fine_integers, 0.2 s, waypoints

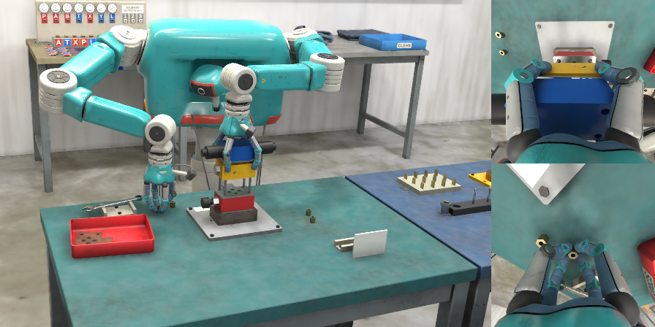R 408 -194 14, 0 -1 -100, 28 -96 1, 9, tips 0 -11 124, 12 0 124, 0 12 125, -13 0 124. L 482 -8 164, 0 2 -100, 83 -56 -1, 76, tips 0 49 122, 48 0 123, 0 -41 122, -41 0 123. Base. Camera 1977 -307 707, -92 20 -34, 19 98 5
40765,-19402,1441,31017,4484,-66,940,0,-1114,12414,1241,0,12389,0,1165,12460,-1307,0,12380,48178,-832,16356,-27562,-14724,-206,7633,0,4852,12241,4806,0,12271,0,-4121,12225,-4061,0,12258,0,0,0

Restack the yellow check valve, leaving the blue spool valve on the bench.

40814,-19449,1864,30976,4748,-89,0,0,192,11435,-932,0,11042,0,-887,11054,751,0,11036,48560,-937,16183,-27606,-14809,-340,6141,0,1016,11056,-408,0,9988,0,742,9636,873,-700,9555,25,-6,11
